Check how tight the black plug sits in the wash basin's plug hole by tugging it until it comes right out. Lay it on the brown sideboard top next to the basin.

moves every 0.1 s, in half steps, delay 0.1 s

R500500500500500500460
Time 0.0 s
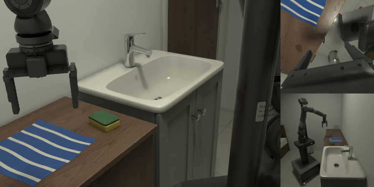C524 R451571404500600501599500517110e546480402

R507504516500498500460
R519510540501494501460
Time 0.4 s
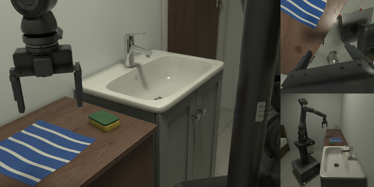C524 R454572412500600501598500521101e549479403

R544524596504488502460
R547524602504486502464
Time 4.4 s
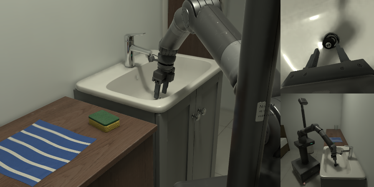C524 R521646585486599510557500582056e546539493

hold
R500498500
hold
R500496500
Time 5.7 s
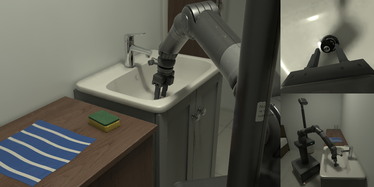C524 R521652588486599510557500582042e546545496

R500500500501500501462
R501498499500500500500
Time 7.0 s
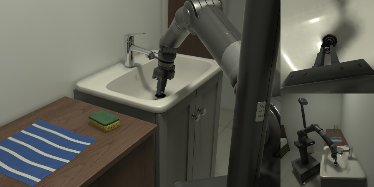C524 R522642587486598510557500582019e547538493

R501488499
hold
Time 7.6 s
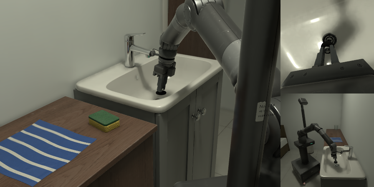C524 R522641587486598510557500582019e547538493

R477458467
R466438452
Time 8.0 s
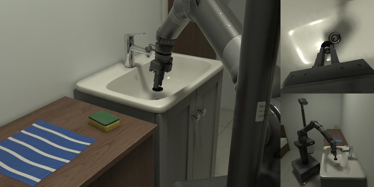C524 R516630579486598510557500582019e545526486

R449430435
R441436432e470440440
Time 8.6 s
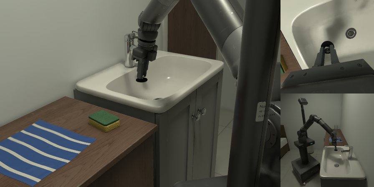C524 R497612557486598510557500582019e537509467

R420478430
R416486431
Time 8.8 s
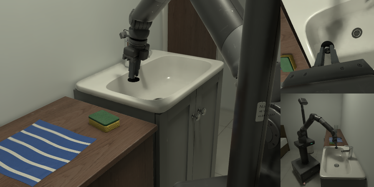C524 R489610550486598510557500582019e534506462

R414490433
R414496433
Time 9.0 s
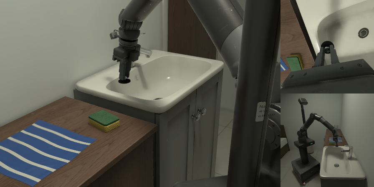C524 R480609543486598510557500582019e530505458

R414498433
R413498434e457502463
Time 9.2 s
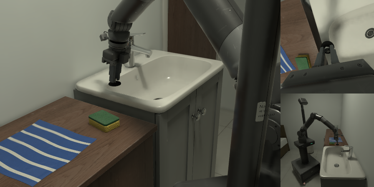C524 R471609536486598510557500582019e527504455

R414500435
R414508435
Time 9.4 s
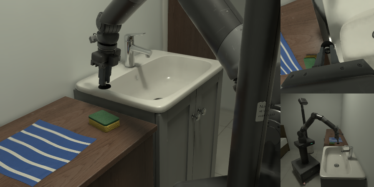C524 R461609529486598510557500582019e522505451

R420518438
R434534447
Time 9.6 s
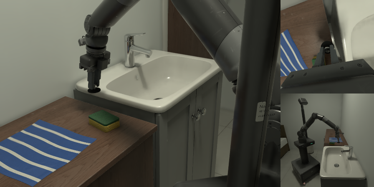C524 R453610523486598510557500582019e518506448

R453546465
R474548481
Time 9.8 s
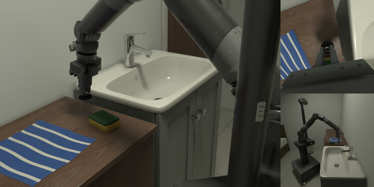C524 R448615519486598510557500582007e514508447

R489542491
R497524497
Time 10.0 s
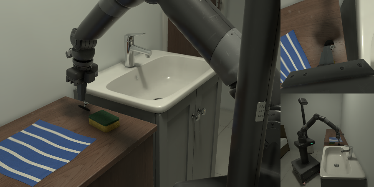C524 R446620518486598510557500582000e513510447

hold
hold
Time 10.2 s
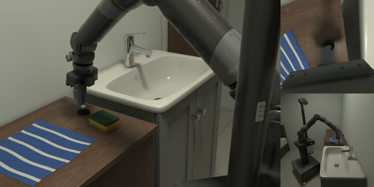C524 R446621518486598510557500582000e512511448

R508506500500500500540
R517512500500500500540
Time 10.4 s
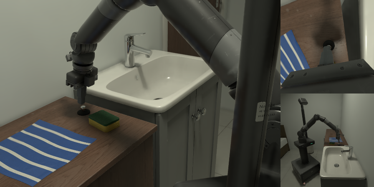C524 R446621518486598510557500582000e512511448

R516508502500500500540
R506502500500500500540
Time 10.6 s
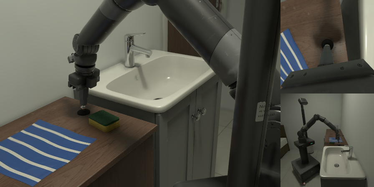C524 R448623518486598510557500582000e513510448

R500500500500500500540
R500500500500500500540
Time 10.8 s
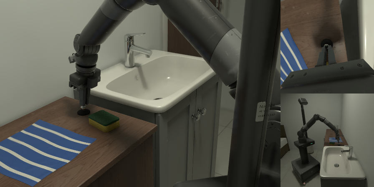C524 R448623518486598510557500582017e513510448

hold
hold
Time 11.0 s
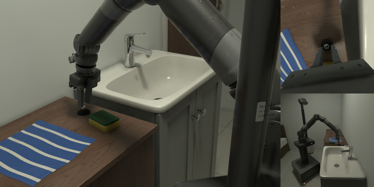C524 R448623518486598510557500582035e513510448

hold
hold
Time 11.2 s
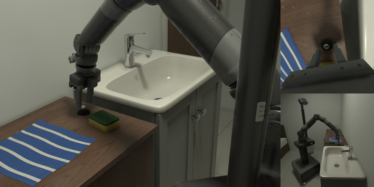C524 R448623518486598510557500582048e513510448

hold
R499518501500500500460
R494534503500500500460
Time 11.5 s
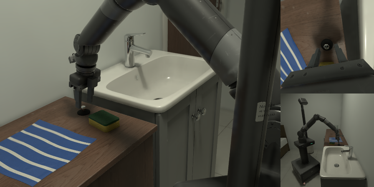C524 R448623518485598510557500582048e513511449

R496530501500500500460
hold
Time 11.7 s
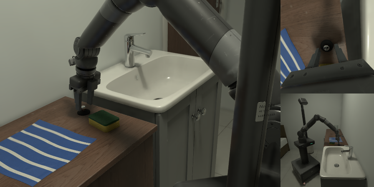C524 R448627518486598510557500582048e512513450

R500500500500500500460
R500498500500500500464
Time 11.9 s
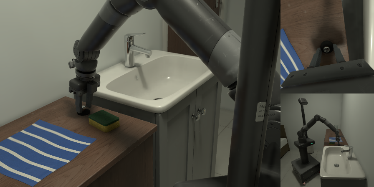C524 R448628518486598510557500582031e512513450

hold
hold
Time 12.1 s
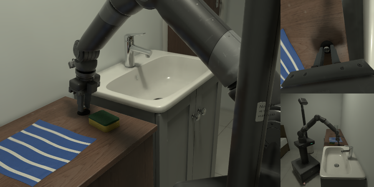C524 R448627518486598510557500582019e512513450

hold
hold
hold
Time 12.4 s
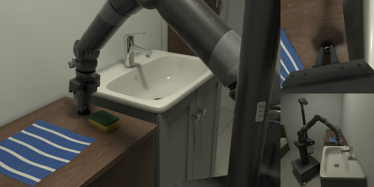C524 R448627518486598510557500582019e512513450

R497480500
R496466498
R493478498
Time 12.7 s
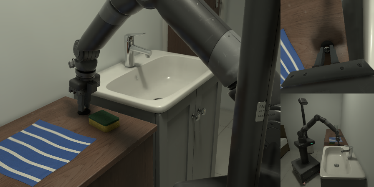C524 R447625518485598511557500582019e512511449

R492506497
R493524496
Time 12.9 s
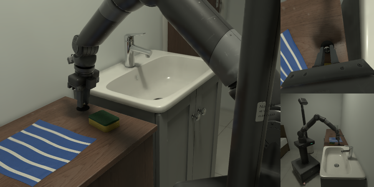C524 R447624518486598510557500582019e512512449

R496526496
R499518499
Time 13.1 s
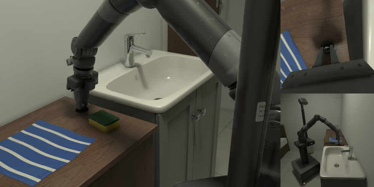C524 R446626517486598510557500582019e511513449

hold
hold
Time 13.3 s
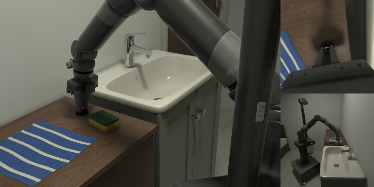C524 R446628517486598510557500582019e511513450

R500500500500500500540
R500500500500500500540
R500498500500500500540
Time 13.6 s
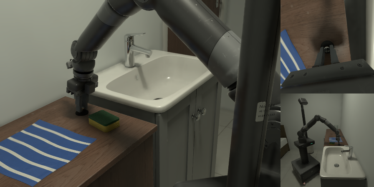C524 R446628517486598510557500582021e511513450

R499498501500500500539
hold
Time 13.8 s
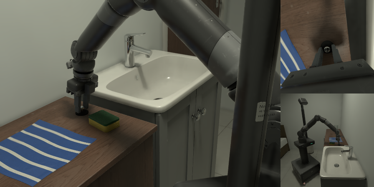C524 R446627517486598510557500582039e511513450

R503496500
R506476497
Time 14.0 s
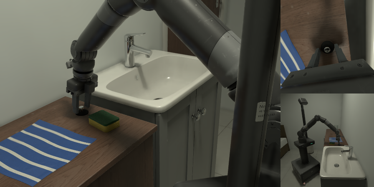C524 R446627517486598510557500582057e511513450

R507452496
R509424492
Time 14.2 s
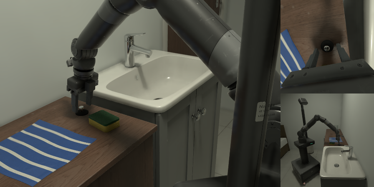C524 R446623517486598510557500582060e512511448

R513408490
R514408489
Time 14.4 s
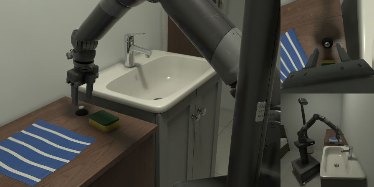C524 R448613516485598511557500582060e516506445

R513424490
R506456494
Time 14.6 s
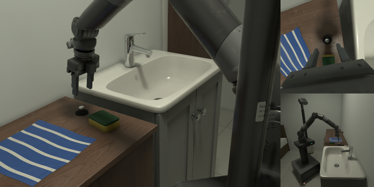C524 R449605515486598510557500582060e519502443

R501484499
hold
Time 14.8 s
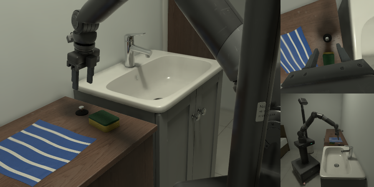C524 R449603515486598510557500582060e520501442

hold
hold
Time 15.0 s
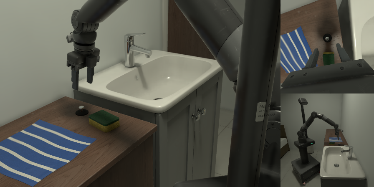C524 R449603515486598510557500582060e520502442

hold
hold
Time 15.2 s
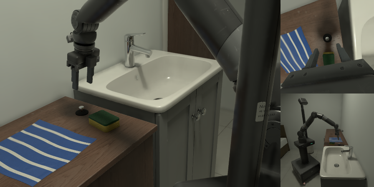C524 R449603515486598510557500582060e520502442

hold
hold
